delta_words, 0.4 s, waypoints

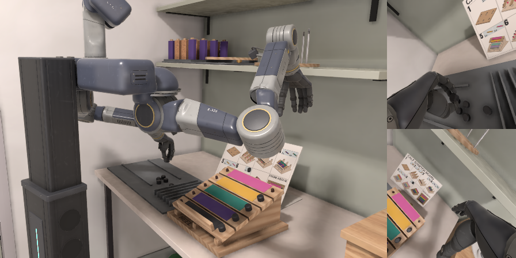R 296 150 981, 0 100 0, 66 0 75, 96, tips 15 -12 123, 21 106 124, 4 106 125, -13 107 122, -28 104 102. L -117 466 1475, 1 100 6, -44 6 -90, 15, tips 15 -32 124, 24 -61 125, 7 -63 125, -10 -40 59, -21 -40 53. Base. Camera 604, 0 21 98, 100 -2 0

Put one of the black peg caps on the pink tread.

R right 0 tipaway 0 L right 87 up 21 near 93 tipaway 4 cw 12 tipright 1 close 15t501488497i498507498m499507497r500499498l500498498 B500500500
